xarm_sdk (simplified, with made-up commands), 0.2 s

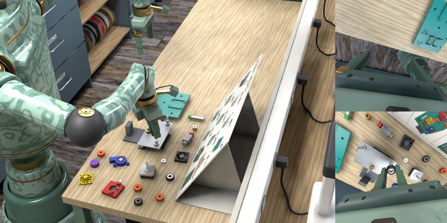R 468 -122 87, 11 5 -99, 42 -91 0, 24. L 432 317 151, 1 0 -100, -29 -96 0, 110. Base. Camera 563 -1274 1055, -3 79 -61, 100 -1 -6
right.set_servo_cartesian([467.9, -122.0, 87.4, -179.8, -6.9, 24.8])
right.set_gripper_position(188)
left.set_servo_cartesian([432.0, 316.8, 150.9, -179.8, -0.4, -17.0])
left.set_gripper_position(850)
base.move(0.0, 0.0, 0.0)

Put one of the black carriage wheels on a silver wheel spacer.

right.set_servo_cartesian([467.4, -122.0, 82.9, -179.8, -6.8, 24.8])
right.set_gripper_position(150)
left.set_servo_cartesian([431.9, 316.9, 151.0, -179.8, -0.4, -17.0])
